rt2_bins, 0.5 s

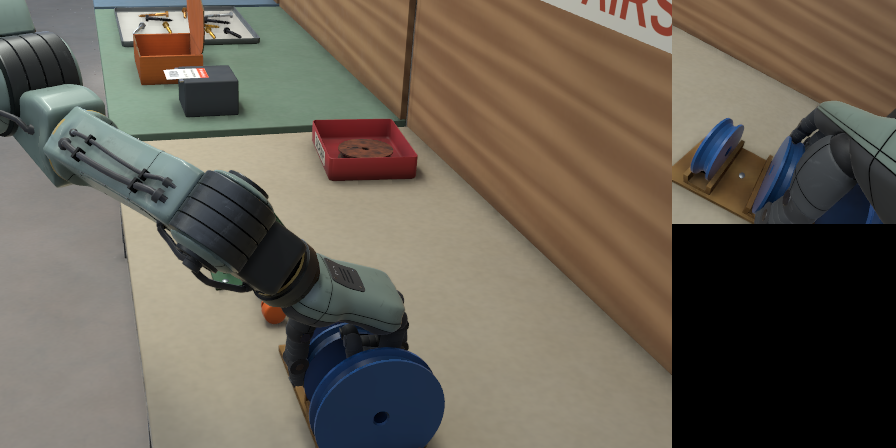R 637 -408 73, 4 22 -97, 97 21 9, 59, tips 20 2 149, 20 109 150, 8 52 86, -14 48 76. Base. Camera 548 -1141 589, 8 90 -43, 100 -7 4

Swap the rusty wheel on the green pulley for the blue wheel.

0 128 128 182 128 128 128 157 128 129 127 128 127 128 128 128 124 128 129 124 128 128 128
